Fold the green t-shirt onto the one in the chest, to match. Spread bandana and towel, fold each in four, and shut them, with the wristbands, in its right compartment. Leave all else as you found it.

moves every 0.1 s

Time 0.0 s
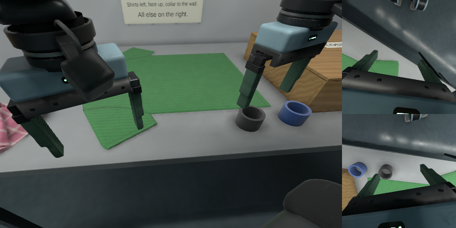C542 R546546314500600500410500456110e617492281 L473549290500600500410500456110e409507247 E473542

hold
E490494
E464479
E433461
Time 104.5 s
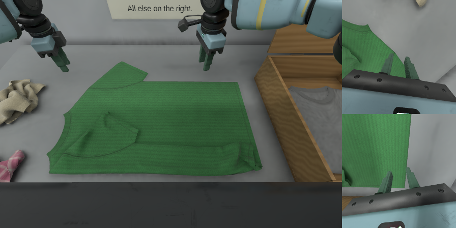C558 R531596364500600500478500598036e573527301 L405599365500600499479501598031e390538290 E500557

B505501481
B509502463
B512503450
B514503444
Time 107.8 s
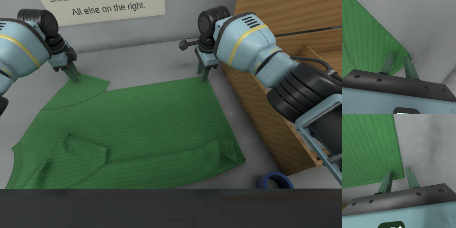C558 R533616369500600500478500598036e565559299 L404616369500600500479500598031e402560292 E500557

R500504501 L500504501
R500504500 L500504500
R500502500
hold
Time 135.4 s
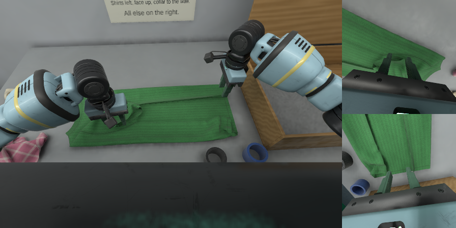C558 R552617350500600500496500600038e601570292 L453622317500600500403500477038e387581279 E500557

R491498486500485500500 L503496515500499500500
R490497483500483499500 L503496517500498500500
R490497483500483499500 L503496517e506491511
R490497483500483500500 L503495518500499500500e504486512
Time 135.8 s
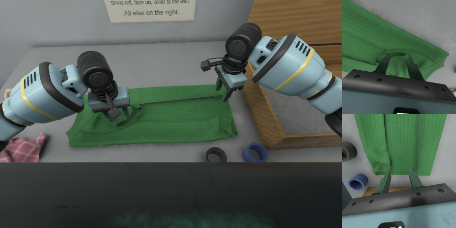C558 R547616343500600500472500596046e602571291 L455620324500600500403500476046e390579283 E500557

R490497484500483500500 L503496517500499500500e506489511
R490498484499483500500 L503496517500498500500
R490498483499483500500 L503496517
R490497483500482500500e502496500 L503495517501499500500
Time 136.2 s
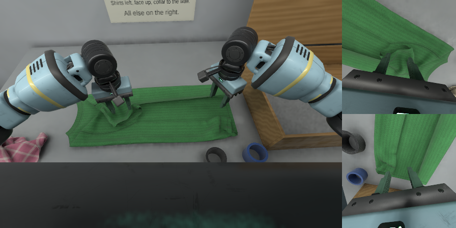C558 R543615336500600500448500585046e603571290 L456618332500600499404500474046e393575288 E500557

R490497484500482500500 L504496517501499500500
R490497484500483500500 L503496517500498500500
R490498483500483500500 L503496517
R490497484500483500500 L503495518500499500500
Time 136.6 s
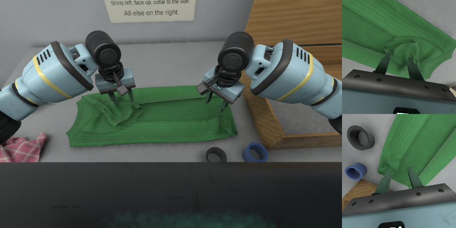C558 R539614330500600500429500571046e603570290 L457617339500600500404500472046e398574291 E500557

R489497484500483500500 L504496517501499500500
R489497484500483500500 L503496517501498500500
R489497484500483500500 L504497517
R482498487500483500500 L507498514500499500500
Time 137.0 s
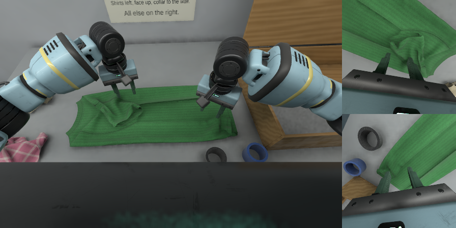C558 R533612322500600500412500547046e602570291 L459615347500600500405500470046e403572295 E500557

R475500489499483500500 L510500511
R471500490499482499500 L511502510
R470500490500482499500e479491514 L512503510500499500500
R470500489500483500500e480486514 L513502510
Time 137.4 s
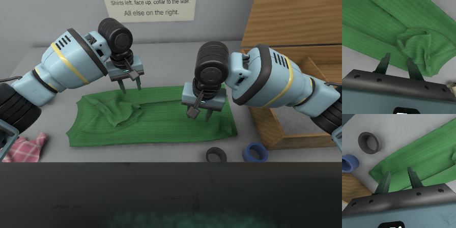C558 R523612318501600500403501525046e593569296 L463615351500600500405500469046e409571298 E500557

R471500490500483500500e479491512 L513501510
R471500490500482500500 L512501510501499500500
R471500490500482500500 L512503509
R471499490500483501500 L512502510500499500500
